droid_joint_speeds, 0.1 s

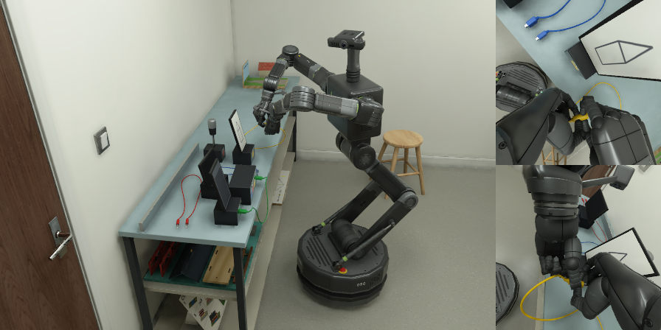R joints -49 118 49 127 89 -49 31, 387 -207 179, -15 -3 -99, 83 54 -15, 1, tips 17 35 107, 19 56 107, 6 45 63, -10 43 56, -22 42 51. L joints 113 4 -118 101 108 -24 157, 372 -207 184, -19 -94 -28, -29 -22 93, 0, tips 17 -36 106, 19 -56 108, 7 -44 66, -10 -41 59, -21 -39 54. Torso joints 286. Base. Camera 878 1825 1078, -16 -86 -47, -98 21 -5

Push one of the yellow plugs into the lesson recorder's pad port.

[0.00, 0.00, 0.00, 0.00, 0.00, 0.00, 0.00, 1.00, -0.039, -0.121, 0.071, -0.030, 0.110, 0.110, 0.000, 0.000, 0.000, 0.000, 0.000, 0.000, 0.000, 0.000, 0.000, 0.00, 0.00, 0.00, 0.00, 0.00, 0.00, 0.00, 1.00, 0.000, 0.000, 0.000, 0.000, 0.000, 0.000, 0.000, -0.001, -0.028, 0.000, 0.000, 0.000, -0.005, -0.011, -0.018, 0.000, 0.000, 0.000, 0.00]
